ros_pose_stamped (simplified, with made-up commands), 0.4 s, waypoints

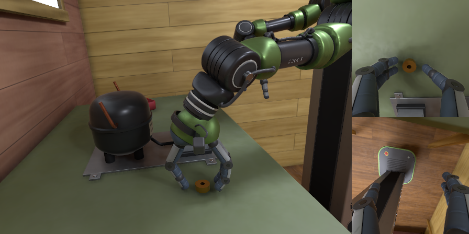R 160 -156 910, 0 0 -100, 26 -97 0, 126, tips 0 -75 146, 12 74 147, -12 74 147. L 487 354 872, -5 1 -100, 98 -19 -6, 49, tips 0 33 145, 12 -33 146, -12 -33 146. Base. Camera 564 766 1154, -8 -94 -32, -99 11 -8
right_pose: {position: {x: 0.1601, y: -0.1558, z: 0.9104}, orientation: {x: 0.992, y: 0.129, z: 0.001, w: 0.000}}
right_gripper: {position: 0.1261}
right_thumb: {thumb_x: 0.0000, thumb_y: -0.0748, thumb_z: 0.1456}
right_index: {index_x: 0.0115, index_y: 0.0736, index_z: 0.1467}
right_middle: {middle_x: -0.0115, middle_y: 0.0736, middle_z: 0.1467}
left_pose: {position: {x: 0.4874, y: 0.3545, z: 0.8724}, orientation: {x: -0.772, y: -0.636, z: 0.018, w: 0.021}}
left_gripper: {position: 0.0493}
left_thumb: {thumb_x: 0.0000, thumb_y: 0.0334, thumb_z: 0.1453}
left_index: {index_x: 0.0115, index_y: -0.0330, index_z: 0.1463}
left_middle: {middle_x: -0.0115, middle_y: -0.0331, middle_z: 0.1464}
base: {forward: 0.0000, left: 0.0000, turn_left: 0.000}

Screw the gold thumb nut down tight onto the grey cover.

right_pose: {position: {x: 0.1601, y: -0.1557, z: 0.9104}, orientation: {x: 0.992, y: 0.129, z: 0.001, w: 0.000}}
left_pose: {position: {x: 0.4874, y: 0.3545, z: 0.8708}, orientation: {x: -0.772, y: -0.635, z: 0.015, w: 0.025}}
left_gripper: {position: 0.0418}
left_thumb: {thumb_x: 0.0000, thumb_y: 0.0304, thumb_z: 0.1453}
left_index: {index_x: 0.0115, index_y: -0.0300, index_z: 0.1463}
left_middle: {middle_x: -0.0115, middle_y: -0.0289, middle_z: 0.1470}
base: {forward: 0.0004, left: -0.0003, turn_left: 0.000}
